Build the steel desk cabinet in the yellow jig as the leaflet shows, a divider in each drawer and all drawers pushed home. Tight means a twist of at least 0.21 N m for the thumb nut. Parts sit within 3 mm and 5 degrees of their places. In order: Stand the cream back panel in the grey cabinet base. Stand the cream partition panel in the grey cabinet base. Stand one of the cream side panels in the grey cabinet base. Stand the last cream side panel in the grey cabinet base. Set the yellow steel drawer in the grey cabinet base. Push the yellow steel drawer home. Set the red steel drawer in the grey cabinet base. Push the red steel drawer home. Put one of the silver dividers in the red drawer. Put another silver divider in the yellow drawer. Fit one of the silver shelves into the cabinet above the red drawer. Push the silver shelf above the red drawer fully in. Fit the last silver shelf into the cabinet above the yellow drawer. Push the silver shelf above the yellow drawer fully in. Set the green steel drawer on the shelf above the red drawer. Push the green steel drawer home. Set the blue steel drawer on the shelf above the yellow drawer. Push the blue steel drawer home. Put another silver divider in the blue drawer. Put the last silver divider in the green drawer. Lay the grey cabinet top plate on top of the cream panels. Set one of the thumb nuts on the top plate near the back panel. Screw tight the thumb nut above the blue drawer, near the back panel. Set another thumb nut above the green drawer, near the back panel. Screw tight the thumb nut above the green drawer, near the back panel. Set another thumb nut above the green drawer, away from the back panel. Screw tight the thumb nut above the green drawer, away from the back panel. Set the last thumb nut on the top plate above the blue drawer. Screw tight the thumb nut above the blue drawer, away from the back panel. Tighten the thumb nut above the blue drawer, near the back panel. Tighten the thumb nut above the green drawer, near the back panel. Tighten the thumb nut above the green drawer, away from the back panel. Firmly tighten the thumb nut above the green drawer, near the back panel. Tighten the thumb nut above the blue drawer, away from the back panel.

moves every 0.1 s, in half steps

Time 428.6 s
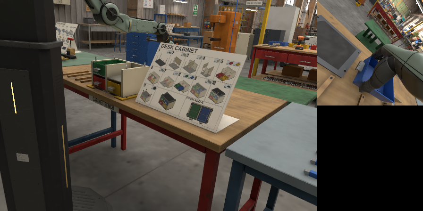C520 R520571625511599493565498576104t520496649i527622650m505615650r484616646e435499546

B457499522
R498496498 B451499524
B447499526
B443499529
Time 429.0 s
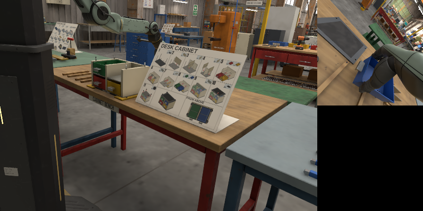C520 R506571612512599494559498581104t520496649i527622650m505615650r484616646e429499528

B442498529
Rt498545499 B443498529
R498496498 B446499526
B451499523
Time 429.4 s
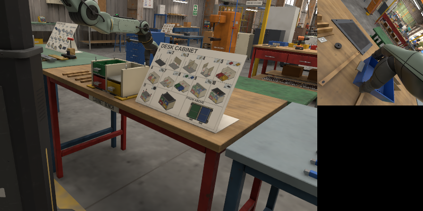C520 R493570597513599495552498585104t519496649i527622650m505615650r484616646e423499507

B457499522
B465499518
R503500504 B474499512
B485500507
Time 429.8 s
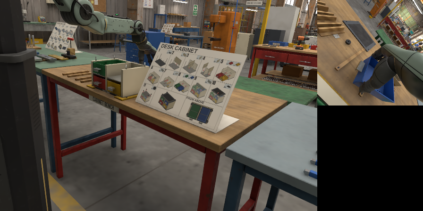C520 R485570588513599496548497588104t519496649i527622650m505615650r484616646e420499493

hold
R499502504
hold
hold
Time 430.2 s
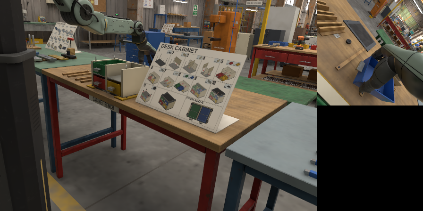C520 R485571589513599495548498588104t519496649i527622650m505615650r484616646e420499492

hold
hold
hold
hold
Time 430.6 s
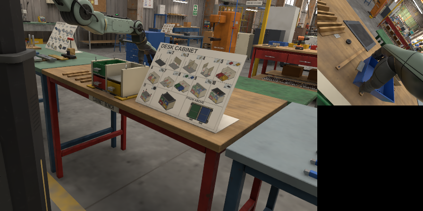C520 R485570588513599496547498588104t519496649i527622650m505615650r484616646e420499492

R503466504498494500500
R504430499498488500500
R498410488496482499500
R487408474493480497500
